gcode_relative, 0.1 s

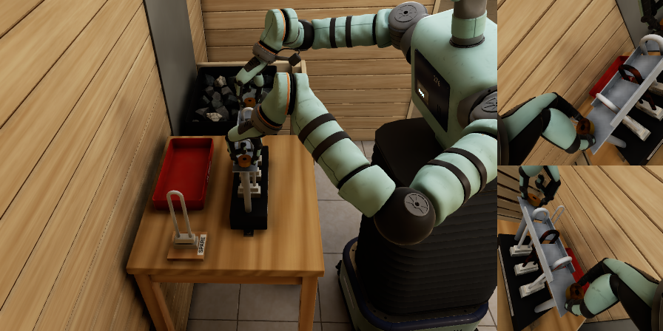R 556 -88 211, -1 0 -100, 96 28 -1, 13, tips 13 20 105, 12 55 106, 6 37 53. L 590 139 211, 0 0 -100, -97 24 0, 14, tips 12 -20 104, 12 -55 106, 6 -38 53. Base. Camera 616 813 791, -4 -75 -66, -99 10 -5

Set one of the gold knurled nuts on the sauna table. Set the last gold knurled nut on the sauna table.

T1 G91 G1 X0.3 Y0.1 Z1.6 A0.0 B0.0 C0.0 S0.0
T2 G91 G1 X0.1 Y-0.4 Z1.6 A0.0 B0.0 C0.0 S0.1
